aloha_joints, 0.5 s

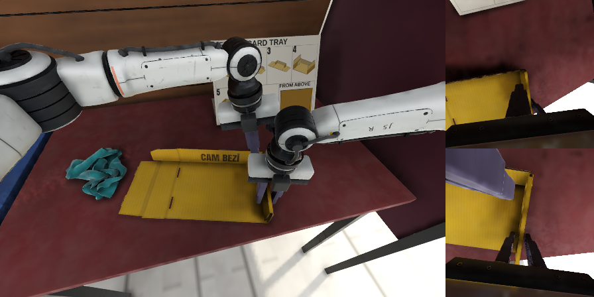R joints 99 34 -113 117 -92 70 -95, 376 -120 30, 1 0 -100, -5 -100 0, 29. L joints 92 5 -92 76 98 -76 68, 474 -91 108, -1 -23 -97, -5 -97 23, 0. Torso joints 329. Base. Head 0 49. Camera 149 -1 496, 66 0 -75, 0 -100 0
[1.612, 0.085, -1.608, 1.330, 1.703, -1.328, 1.185, 0.00, 1.736, 0.586, -1.980, 2.046, -1.598, 1.223, -1.655, 0.22, 0.329, 0.000, 0.000, 0.000, -0.001, 0.850]

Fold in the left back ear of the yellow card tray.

[1.671, 0.255, -1.666, 1.388, 1.706, -1.467, 1.078, 0.12, 1.841, 0.613, -1.888, 2.062, -1.446, 1.326, -1.696, 0.22, 0.331, 0.000, 0.000, 0.000, -0.002, 0.848]
